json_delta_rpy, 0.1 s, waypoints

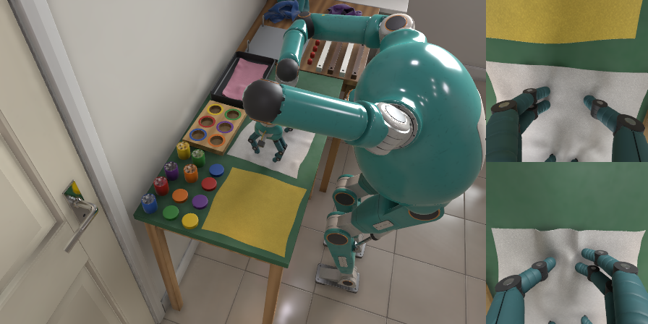R 375 -6 17, -2 0 -100, -100 6 2, 33, tips 0 -26 145, 12 30 147, -12 20 147. L 388 141 17, -1 0 -100, 100 -8 -1, 50, tips 0 34 145, 12 -33 146, -12 -33 147. Base. Camera 181 1010 1009, 21 -62 -76, -94 -33 1

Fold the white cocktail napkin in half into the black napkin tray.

{"right": {"position": {"x": 3.1, "y": 0.0, "z": -4.2}, "rotation": {"roll": 0.2, "pitch": -0.8, "yaw": -0.1}, "grip": 0.11, "thumb": {"thumb_x": 0.0, "thumb_y": 6.5, "thumb_z": 0.9}, "index": {"index_x": 0.0, "index_y": -10.5, "index_z": -1.0}, "middle": {"middle_x": 0.0, "middle_y": -0.1, "middle_z": 0.0}}, "left": {"position": {"x": 2.2, "y": 0.9, "z": -5.2}, "rotation": {"roll": 0.0, "pitch": 0.0, "yaw": -0.2}, "thumb": {"thumb_x": 0.0, "thumb_y": 2.2, "thumb_z": 0.0}, "index": {"index_x": 0.0, "index_y": 0.8, "index_z": 0.1}, "middle": {"middle_x": 0.0, "middle_y": 1.9, "middle_z": 0.1}}, "base": {"forward": -0.3, "left": 0.1, "turn_left": 0.0}}
